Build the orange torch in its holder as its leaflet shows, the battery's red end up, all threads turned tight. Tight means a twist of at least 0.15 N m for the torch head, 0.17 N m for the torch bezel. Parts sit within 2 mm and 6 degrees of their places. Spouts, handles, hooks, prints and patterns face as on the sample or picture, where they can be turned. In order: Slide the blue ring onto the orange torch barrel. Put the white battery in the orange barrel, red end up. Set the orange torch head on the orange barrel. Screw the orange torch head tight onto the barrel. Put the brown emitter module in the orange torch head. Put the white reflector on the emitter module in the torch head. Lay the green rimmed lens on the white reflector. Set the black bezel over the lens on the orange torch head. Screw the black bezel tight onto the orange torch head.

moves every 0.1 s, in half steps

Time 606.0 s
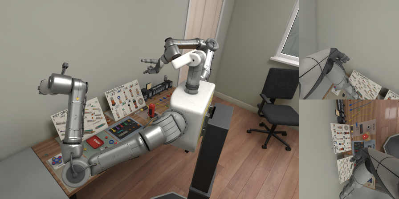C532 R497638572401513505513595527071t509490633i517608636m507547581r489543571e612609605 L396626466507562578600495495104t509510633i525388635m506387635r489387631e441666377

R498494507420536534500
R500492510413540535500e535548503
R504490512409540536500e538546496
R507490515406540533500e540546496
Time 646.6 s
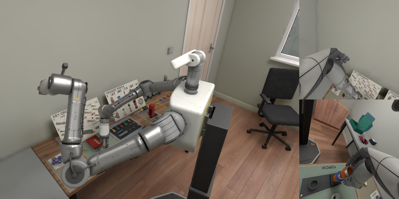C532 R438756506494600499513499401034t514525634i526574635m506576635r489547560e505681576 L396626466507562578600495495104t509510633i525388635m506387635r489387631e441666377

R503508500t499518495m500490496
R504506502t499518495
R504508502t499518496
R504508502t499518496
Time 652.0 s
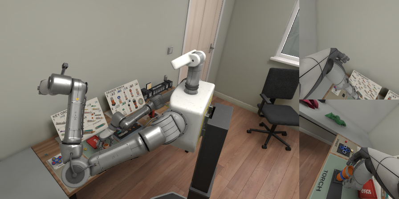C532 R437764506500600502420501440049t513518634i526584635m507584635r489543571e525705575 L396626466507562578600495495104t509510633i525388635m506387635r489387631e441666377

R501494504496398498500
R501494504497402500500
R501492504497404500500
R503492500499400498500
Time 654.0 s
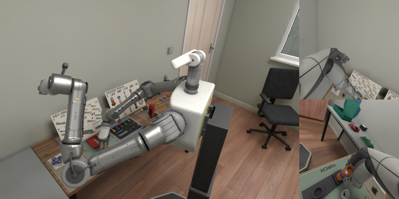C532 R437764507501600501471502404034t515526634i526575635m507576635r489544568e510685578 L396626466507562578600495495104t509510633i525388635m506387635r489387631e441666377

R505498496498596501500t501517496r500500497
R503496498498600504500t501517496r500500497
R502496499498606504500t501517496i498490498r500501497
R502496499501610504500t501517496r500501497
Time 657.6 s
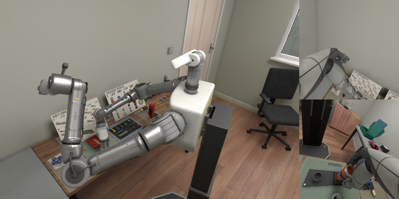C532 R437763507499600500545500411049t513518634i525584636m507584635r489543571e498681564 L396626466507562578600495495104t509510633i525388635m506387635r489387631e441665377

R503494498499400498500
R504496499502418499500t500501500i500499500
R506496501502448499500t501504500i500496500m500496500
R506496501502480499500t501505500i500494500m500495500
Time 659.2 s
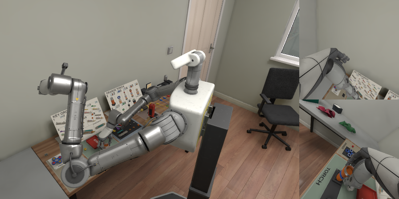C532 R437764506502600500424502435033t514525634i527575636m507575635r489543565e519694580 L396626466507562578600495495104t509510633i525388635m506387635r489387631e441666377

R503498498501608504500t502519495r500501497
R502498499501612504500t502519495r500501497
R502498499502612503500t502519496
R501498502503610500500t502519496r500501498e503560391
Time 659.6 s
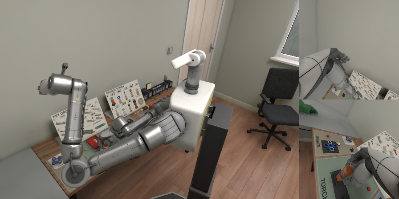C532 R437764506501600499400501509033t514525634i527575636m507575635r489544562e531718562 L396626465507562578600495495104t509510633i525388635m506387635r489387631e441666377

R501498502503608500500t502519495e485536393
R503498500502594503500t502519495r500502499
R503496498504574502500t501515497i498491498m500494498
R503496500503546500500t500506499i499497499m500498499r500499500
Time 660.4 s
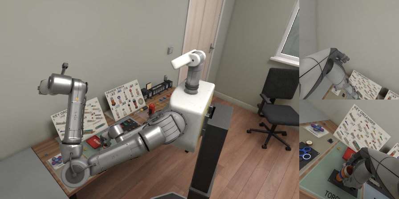C532 R437764506501600500427500569037t514523634i527577636m507577635r489545561e528724538 L396626466507562578600495495104t509510633i525388635m506387635r489387631e441665377

Rt500498500i500502500m500502500
Rt499494500i500507500m500507500r500500503
Rm500508500r500499506
Rt500497500i499504500m500504500r500500507
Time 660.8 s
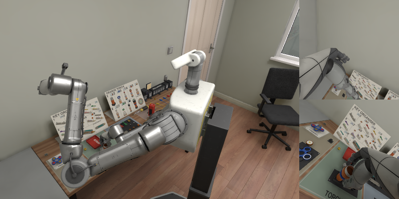C532 R437763506501600500427500569050t513518634i527583636m507584635r489544565e528724538 L396626465507562578600495495104t509510633i525388635m506387635r489387631e441665377

R502496503500490500500r500499506e495494517
R502496503501466502500r500500504e503492546
R502498503500440503500r500500503
R504500502498412501500e512474603
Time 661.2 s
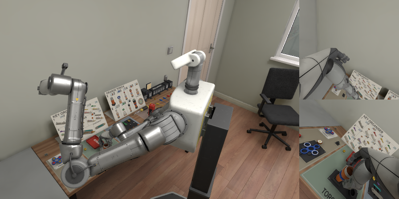C532 R437763506500600501410499543050t513518634i526584636m507584635r489544571e530723547 L396626465507562578600495495104t509510633i525388635m506387635r489387631e441666377

R504498502499396498500
R504496502499390498500e491434619
R503498500497388500500
R504498499497388500500
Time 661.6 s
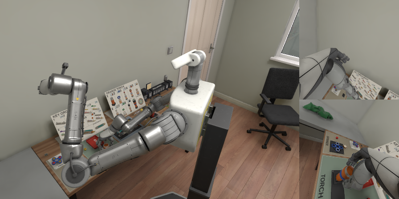C532 R437764506500600502407501464050t513518634i526584636m507584635r489544571e528711570 L396626466507562578600495495104t509510633i525388635m506387635r489387631e441666377

R506496501496392498500
R502494503496400498500
R501494504497408500500
R499496506499414498500
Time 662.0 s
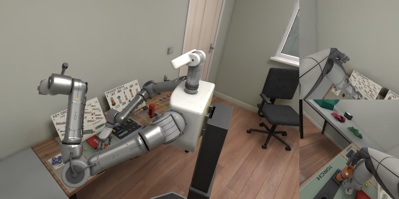C532 R437764506499600502453501412050t513518634i526584636m507584635r489544571e513685582 L396626466507562578600495495104t509510633i525388635m506387635r489387631e441666377

R501494504499418498500
R503492500499416498500
R503494498498406497500
R505496496498394497500
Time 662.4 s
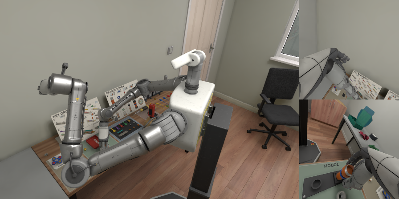C532 R437764507499600501517501401050t513518634i526584636m507584635r489544571e501677572 L396626466507562578600495495104t509510633i525388635m506387635r489387631e441665377

R505496496499388498500
R503496498500392497500
R505496496502408496500
R506494498503432498500t500502500i500497500m500498500
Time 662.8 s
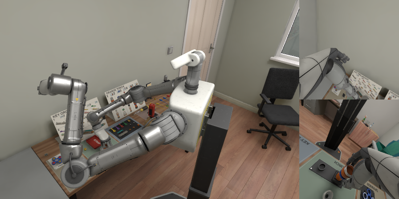C532 R437763506500600499577500436049t513518634i526584636m507584635r489544571e490678549 L395626465507562578600495495104t509510633i525388635m506387635r489387631e441665377

R507496499502466499500t501505500i500494500m500495500
R507496502502496499500t501505500i500494500e494494479
R505498503500528500500t501505500i500494500m500495500e504496522
R504498502501556502500t501504500i500494500m500495500
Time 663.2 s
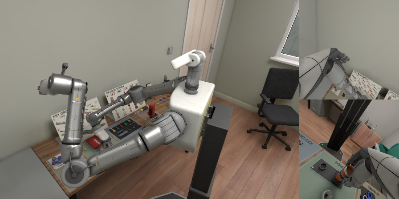C532 R437763506500600500574500432038t514523634i526577636m507578635r489544571e489677546 L396626466507562578600495495104t509510633i525388635m506387635r489387631e441665377

R506500501500582500500t501504500i500498499m500495500
R503498500500600500500t500503499i499497499m500499499e550508606
R504498502498610501500t501511498i499494499m499497499r500500498
R504498502498610501500t501517496i499490498m499493498r500500497e554492598
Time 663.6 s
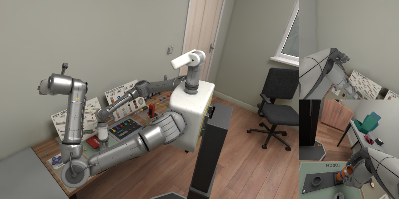C532 R437763506500600502520502402036t514524634i526576636m507577635r489544571e499678568 L396626466507562578600495495104t509510633i525388635m506387635r489387631e441665377

R503498500497598502500t501518496i499489498m499492498r500500497
R503498500497588502500t501518495i498487497m500491497r500500497e540500555
R506498498497582502500t501518495r500500497e555542541
R506498495497582502500t501518495i498488497r500500497
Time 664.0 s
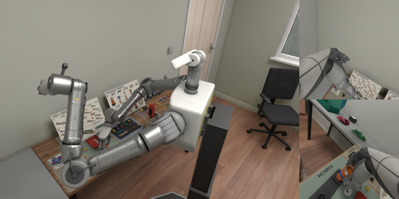C532 R437764506501600501449502414034t514525634i526575636m507576635r489544566e509679581 L395626465507562578600495495104t509510633i525388635m506387635r489387631e441666377

R505498496498584504500t501518496r500500497
R503498498501592504500t501518496r500501497
R502498499500604503500t501519496r500501497
R502498499500610503500t501519496r500501497
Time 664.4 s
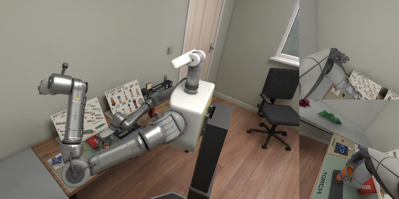C532 R437764506501600500406501467034t514525634i526575635m507575635r489545562e524703577 L396626466507562578600495495104t509510633i525388635m506387635r489387631e441666377

R502496499502612503500t501519496i499489498r500501498
R502498499502612503500t501519496r500501499e514578385
R500498500502610503500t501519496r500501499e491548388
R501496502501596502500t501519495
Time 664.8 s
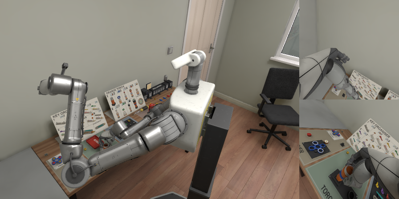C532 R437764506500600499407501536034t514525634i526575636m507575635r489546561e529719555 L396626465507562578600495495104t509510633i525388635m506387635r489387631e441665377

R503496500503576500500t501516496i498491498m500493498
R503498500503548500500t500507499i499496499m500497499e483508442
R503496500503524500500t500499500i501500500m500501500r500500501
Ri500501500
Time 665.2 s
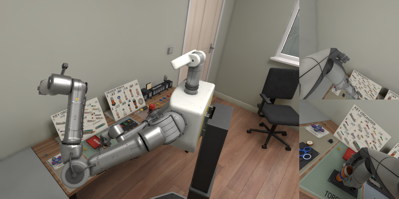C532 R437763506500600500427500568037t514523634i527576636m507577635r489546561e526722543 L396626466507562578600495495104t509510633i525388635m506387635r489387631e441666377

R503498500i500501500m500501500
Rt500500499i500501500m500501500
Rt500498500i500502500m500502500
Rt499495500i500506500m500506500r500499502
Rt499494500i499507499m500507500r500498505
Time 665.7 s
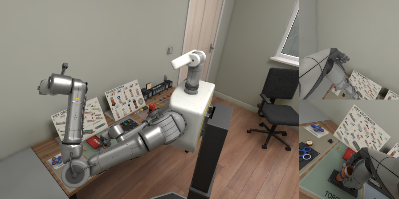C532 R437763506500600500427500569042t514521634i527579636m507580635r489546561e526722542 L396626465507562578600495495104t509510633i525388635m506387635r489387631e441666377

Rt499497500m500504500r500499506
R504498502500492500500r500499506
R504498502501468502500r500499505
R503498500500442503500
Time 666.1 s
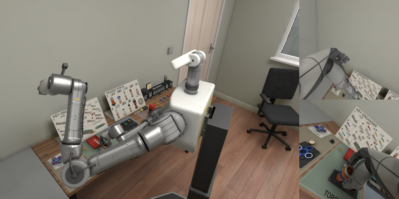C532 R437763506500600501421499561050t513518634i526584635m507584635r489544569e527722545 L396626465507562578600495495104t509510633i525388635m506387635r489387631e441666377

R502498503498416501500e509468599
R504498502499398498500i500499500r500500501
R504498502499388498500e490430617
R504498502497388500500
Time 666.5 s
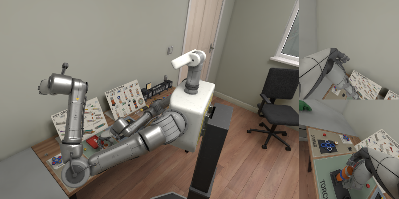C532 R437764506500600502400500496050t513518634i526583635m507584635r489544571e528713567 L396626466507562578600495495104t509510633i525388635m506387635r489387631e441666377

R503496500497388500500
R503496500497394500500e433372570
R502494503497408500500
R502494506497420500500
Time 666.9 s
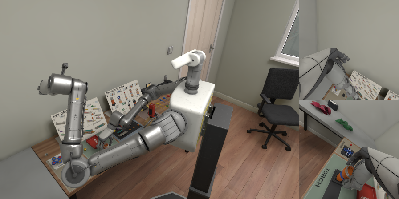C532 R437764506499600502430501428050t513518634i526583635m507584635r489544571e516689582 L396626466507562578600495495104t509510633i525388635m506387635r489387631e441666377

R501494504498426497500e413380487
R499494506499430498500
R501494502500430500500e459482461
R504494499500424497500
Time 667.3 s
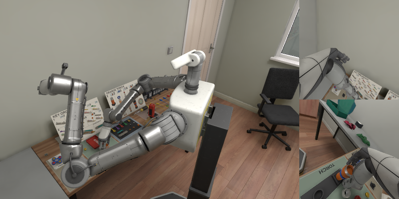C532 R437764507498600501476501403050t513518634i526583635m507584635r489544571e503673578 L395626465507562578600495495104t509510633i525388635m506387635r489387631e441666377

R504496499500410497500
R503494498499396498500
R505496496500390497500
R505496496500392497500
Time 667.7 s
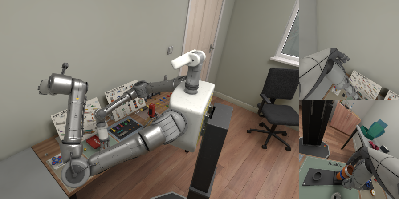C532 R437764507498600500546501411050t513518634i526583635m507584635r489544571e495677561 L396626466507562578600495495104t509510633i525388635m506387635r489387631e441666377

R505496496500408497500
R504496499503432498500t500502500i500499500m500498500
R506494501503466498500t501505500i500496500m500495500
R507496502502496499500t501505500i500496500e493492478
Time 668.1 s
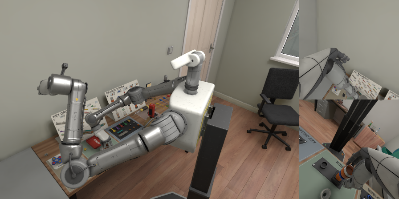C532 R437763506500600500583500443046t513520634i526582635m507582635r489544571e489677543 L396626465507562578600495495104t509510633i525388635m506387635r489387631e441665377

R505498503500530500500t501505500i500496500m500495500
R504498502501560502500t501504500i500496500m500495500
R504498502501586502500t501504500i500496500m500495500
R504496502498606501500t500499500i500496500m499500500e549502614
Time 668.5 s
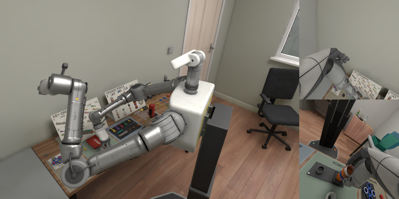C532 R437764506499600502555502417037t514523634i526577635m507577636r489544571e493677557 L395626466507562578600495495104t509510633i525388635m506387635r489387631e441665377

R504496502497616502500t500501499i500501500m500499499
R503498500497614502500t501509498i499498499m500495498r500500499
R504498499497598502500t501516497i499494499m500492498r500500497
R504498499497582502500t501519496i499491498m500490497e533496548
